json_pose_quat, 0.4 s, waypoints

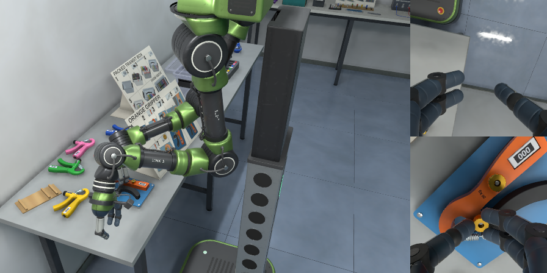R 448 113 52, -2 2 -100, -80 60 3, 7, tips 0 -13 145, 12 11 146, -12 11 146. L 276 451 198, 0 -2 -100, -11 99 -2, 33, tips 0 26 146, 12 -24 146, -12 -24 146. Base. Camera -203 1043 1035, 25 -78 -57, -95 -32 3
{"right": {"position": [0.448, 0.113, 0.052], "rotation": [0.005, 0.446, -0.895, -0.013], "gripper": 0.007, "thumb": [0.000, -0.013, 0.145], "index": [0.012, 0.011, 0.146], "middle": [-0.012, 0.011, 0.146]}, "left": {"position": [0.276, 0.451, 0.198], "rotation": [0.001, 0.054, -0.999, 0.008], "gripper": 0.033, "thumb": [0.000, 0.026, 0.146], "index": [0.012, -0.024, 0.146], "middle": [-0.012, -0.024, 0.146]}, "base": [0.000, 0.000, 0.000]}

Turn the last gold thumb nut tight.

{"right": {"position": [0.446, 0.112, 0.052], "rotation": [-0.001, -0.033, -0.999, -0.010], "gripper": 0.000, "thumb": [0.000, -0.002, 0.140], "index": [0.012, 0.003, 0.143], "middle": [-0.012, 0.002, 0.143]}, "left": {"position": [0.276, 0.450, 0.197], "rotation": [0.003, 0.050, -0.999, 0.008], "gripper": 0.032, "thumb": [0.000, 0.026, 0.145]}}
